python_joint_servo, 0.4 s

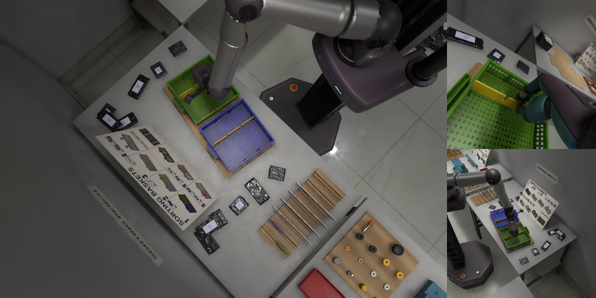R joints 28 75 15 94 77 -50 -22, 484 -236 842, 1 -7 -100, 5 -100 7, 0, tips 15 40 124, 24 51 125, 7 53 125, -10 43 56, -22 42 51. Torso joints 866. Base. Camera 607 217 1972, -7 -15 -99, -89 45 0
arm.servo_j([0.484, 1.304, 0.257, 1.635, 1.350, -0.877, -0.385])
arm.gripper.move(0.000)
arm.move_thumb(0.015, 0.040, 0.124)
arm.move_index(0.024, 0.051, 0.125)
arm.move_middle(0.007, 0.053, 0.125)
arm.move_ring(-0.010, 0.043, 0.056)
arm.move_little(-0.022, 0.042, 0.051)
torso.move(0.866)
base.move(0.000, 0.000, 0.000)

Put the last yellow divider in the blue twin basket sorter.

arm.servo_j([0.471, 1.388, 0.241, 1.570, 1.323, -0.869, -0.356])
arm.move_thumb(0.018, 0.049, 0.121)
arm.move_index(0.022, 0.045, 0.123)
arm.move_middle(0.006, 0.049, 0.123)
arm.move_little(-0.021, 0.041, 0.052)
